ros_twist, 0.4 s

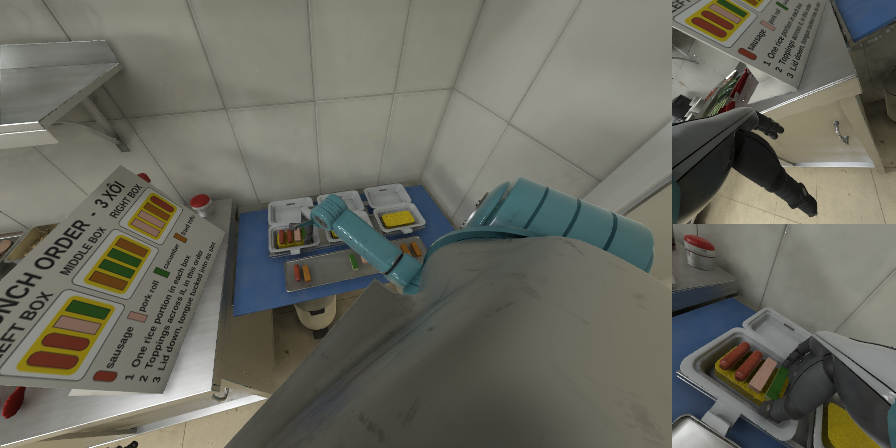R 470 -328 52, 15 22 -96, 83 -56 0, 39, tips 15 10 124, 15 84 125, 6 44 72. L 281 237 41, 0 0 -100, -100 0 0, 96, tips 15 12 123, 21 -106 124, 4 -106 125. Base. Head -48 49. Camera 86 -58 627, 44 -48 -76, -74 -67 0

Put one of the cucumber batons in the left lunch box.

right_twist: {linear: {x: -0.081, y: -0.031, z: 0.102}, angular: {x: -0.11, y: -0.02, z: 0.61}}
right_gripper: {position: 0.025}
right_thumb: {thumb_x: 0.000, thumb_y: 0.032, thumb_z: 0.000}
right_index: {index_x: 0.000, index_y: -0.031, index_z: 0.000}
right_middle: {middle_x: 0.000, middle_y: 0.000, middle_z: 0.003}
left_twist: {linear: {x: 0.000, y: 0.000, z: 0.000}, angular: {x: 0.00, y: 0.00, z: 0.00}}
left_gripper: {position: 0.096}
left_thumb: {thumb_x: 0.000, thumb_y: 0.000, thumb_z: 0.000}
left_index: {index_x: 0.000, index_y: 0.000, index_z: 0.000}
left_middle: {middle_x: 0.000, middle_y: 0.000, middle_z: 0.000}
cmd_vel: {linear: {x: 0.000, y: 0.000}, angular: {z: 0.000}}
head: {pan: 0.00, tilt: 0.00}
